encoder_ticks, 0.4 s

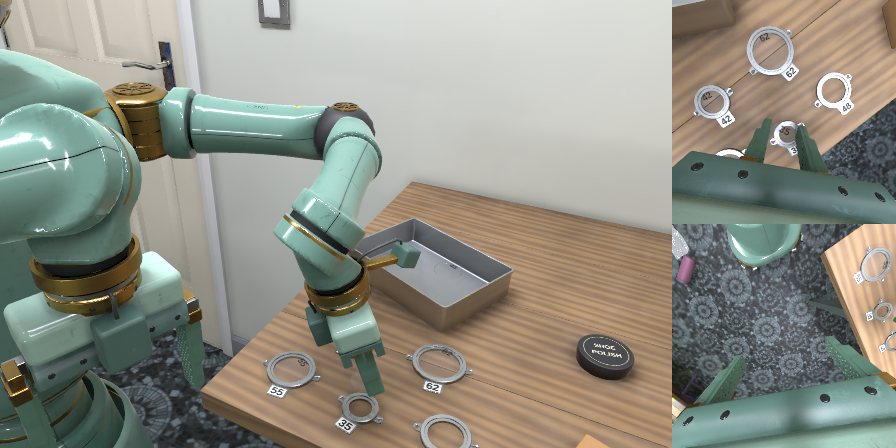R joints 125 19 -95 93 -106 110 -133, 502 -46 171, 0 0 -100, 15 99 0, 110. L joints 102 39 -89 102 -147 118 72, 565 215 49, 18 21 -96, 76 -65 0, 34. Torso joints 206. Camera 828 -180 510, -55 69 -48, 78 62 0
3468,2262,967,3111,839,3304,534,110,3207,2489,1035,3206,376,3392,2866,34,206

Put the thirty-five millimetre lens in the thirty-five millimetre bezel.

3468,2263,967,3111,839,3304,534,110,3181,2467,1035,3188,366,3366,2878,32,206
